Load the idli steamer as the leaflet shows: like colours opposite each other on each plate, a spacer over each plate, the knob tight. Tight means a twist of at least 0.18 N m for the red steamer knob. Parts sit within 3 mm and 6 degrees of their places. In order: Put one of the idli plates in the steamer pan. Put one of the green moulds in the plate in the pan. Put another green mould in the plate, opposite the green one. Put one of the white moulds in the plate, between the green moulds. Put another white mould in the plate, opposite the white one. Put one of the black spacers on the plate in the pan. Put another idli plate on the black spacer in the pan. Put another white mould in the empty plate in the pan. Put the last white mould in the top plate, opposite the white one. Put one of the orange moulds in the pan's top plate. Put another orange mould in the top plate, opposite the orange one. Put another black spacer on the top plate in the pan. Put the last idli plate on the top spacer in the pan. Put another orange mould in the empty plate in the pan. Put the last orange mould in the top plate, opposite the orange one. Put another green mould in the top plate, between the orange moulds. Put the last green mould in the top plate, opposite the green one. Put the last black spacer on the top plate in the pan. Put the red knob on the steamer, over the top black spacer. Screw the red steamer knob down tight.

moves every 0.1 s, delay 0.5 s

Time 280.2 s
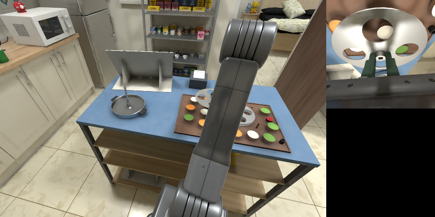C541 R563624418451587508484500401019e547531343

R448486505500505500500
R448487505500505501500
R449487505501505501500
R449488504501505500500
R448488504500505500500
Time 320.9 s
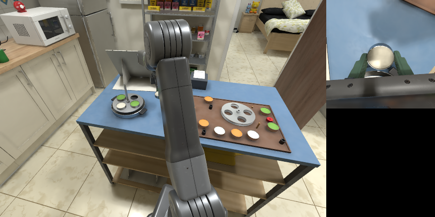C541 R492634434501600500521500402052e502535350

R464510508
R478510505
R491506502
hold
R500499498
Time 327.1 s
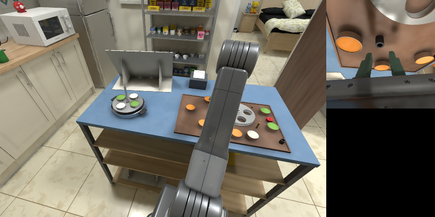C541 R573643427450587494512500401033e556549361

R500515499
R499513499
R499510499
R500505499
R500502499
hold
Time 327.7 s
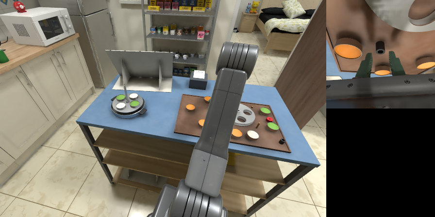C541 R573648427450587494512500401033e557551362

R499499499500500500467
hold
hold
hold
hold
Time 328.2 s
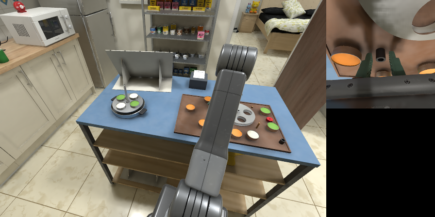C541 R573652427450587494512500401033e557553364

hold
R500498499
R500492499
R497484499
R485478500
R471475500500499500500
R459475500
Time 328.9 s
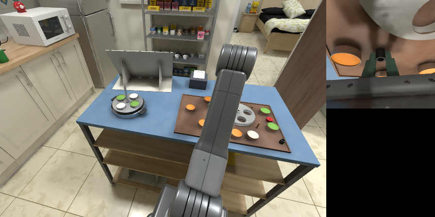C541 R573652427450587494512500401018e557553364

R452476501500499500500
R450478501
R449479500500499500500
R449479500
R449480501500498501500
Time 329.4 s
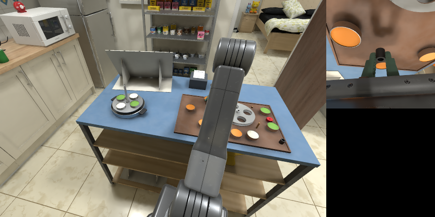C541 R565642427450587494513500401018e553548361

R449481501
R449482500
R449482500500499500500
R449482500
R449483501500499500500
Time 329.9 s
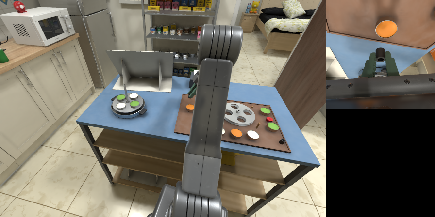C541 R535630428451587493515500401018e536537354

R449482501
R448483500500499501500
R448484500500499501500
R449485500
R449485500501499500500
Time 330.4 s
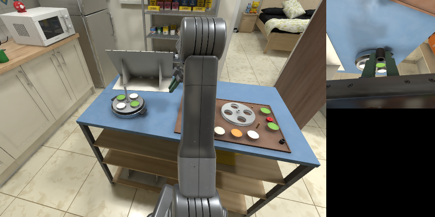C541 R507621429451587491517500401018e523532349

R448485500
R448486500500499501500
R448489500500499501500
R451492500
R462496500500499500500
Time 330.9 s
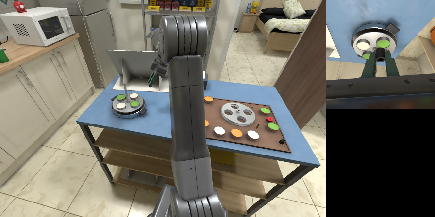C541 R482613430451587491518500402018e514531347

R476501499
R489503499
hold
hold
hold
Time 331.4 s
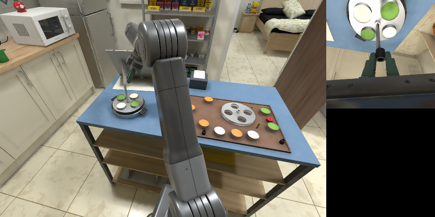C541 R455608431451587490520500402018e502533347

R500499499
hold
R501499498
hold
hold
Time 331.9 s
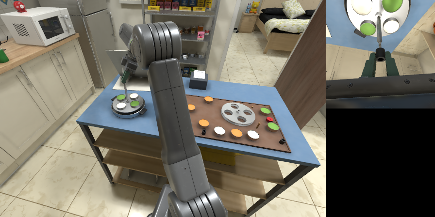C541 R450609431451587489521500402018e499535348

hold
R501504499
R501509499
R501512499
R500513498
R500516498
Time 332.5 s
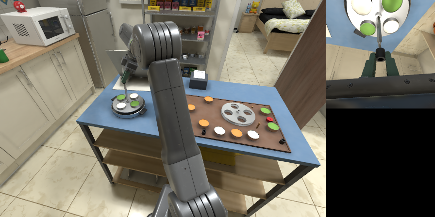C541 R450609431451587489521500402018e499535348

R500520499
R501530499
R501538499
R501539498
R500535498
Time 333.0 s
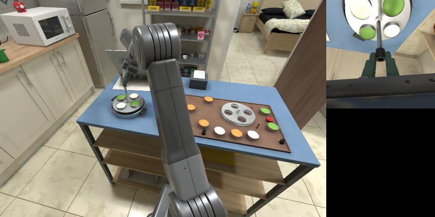C541 R450615431451587489521500402018e499536349

R500525499501500500500
R501514499500500500513
R501505498
hold
hold
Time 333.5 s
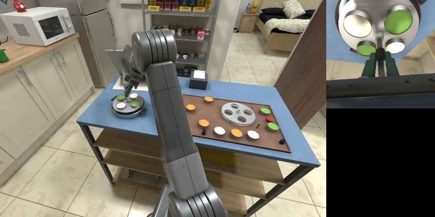C541 R450633431451587489521499402018e497540354

hold
hold
hold
hold
R505490501
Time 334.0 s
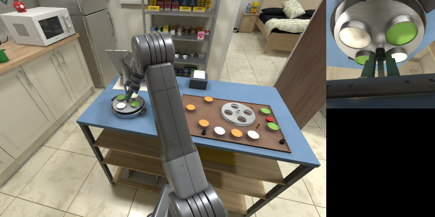C541 R450639431451587489521500402030e496543356

R512481503
R528478503501501500500
R543482502
R553487501500501501500
R555492499500501500500
R555495496500501500500
R555496494500501500500
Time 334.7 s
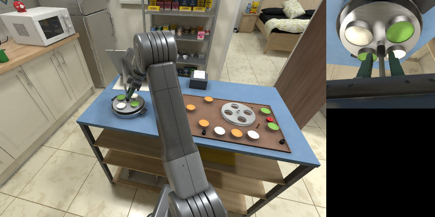C541 R456633432451587490520500402031e499540355

R555497494500501500500
R555498494500501499500
R555499493500501499500
R555500493500502500505
R555500493
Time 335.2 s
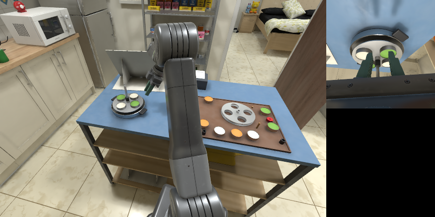C541 R482629432450586491518501402031e510536353

R555500492
R555501492500501499500
R555501492
R555501491500501500500
R555502491500502500500
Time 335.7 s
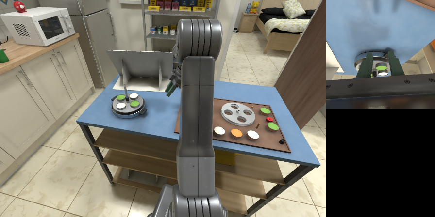C541 R512629429450586493515501401031e524534352

R554502491
R554503491
R554503491499501500500
R554503491
R554504490500502499500
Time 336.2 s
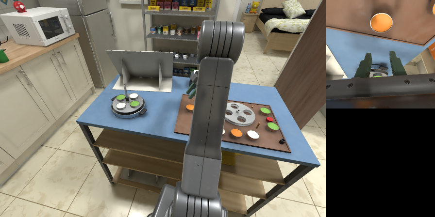C541 R544630424450586494513501401036e540535352

R554505490
R553505490500501500500
R553506491500501500500
R553507490
R549509490500501500500
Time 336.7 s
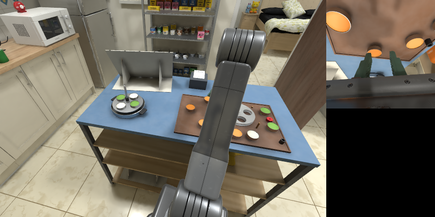C541 R574632419450586495511500401036e554541353

R537510492
R524510495500501499500
R511505497
hold
hold
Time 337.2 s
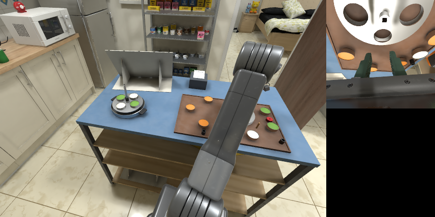C541 R600635415450586496509500400036e567548354

hold
hold
hold
R498500500
hold
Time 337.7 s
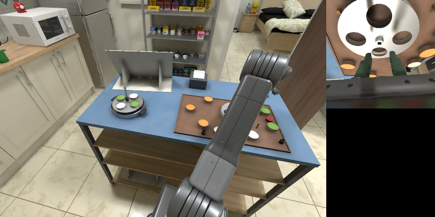C541 R609638413450587496508500400036e574554355

R498499500
hold
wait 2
R500506499
R499513499
R499518499
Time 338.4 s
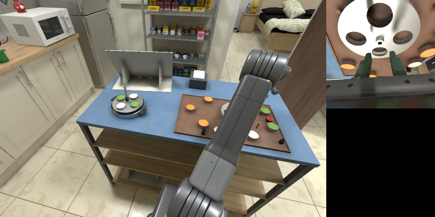C541 R609638413450587496508500400036e574554355

R499518500
R499515500
R499511500
R499506499
hold
hold
